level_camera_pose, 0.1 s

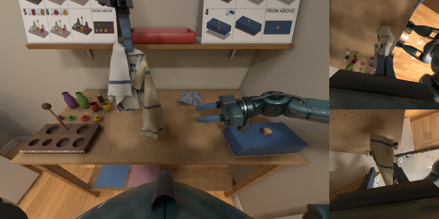R 129 279 292, -91 37 18, -18 2 -98, 50. L -95 64 335, -1 100 0, 18 0 -98, 3. Base. Head 0 41. Camera 510, 0 66 75, 100 0 0
R532570323409537518482502402050 L476516334499600500518500402003 B500500500 E500500

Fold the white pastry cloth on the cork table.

R530570322410532530469504405050 L477516335499600500531500405000
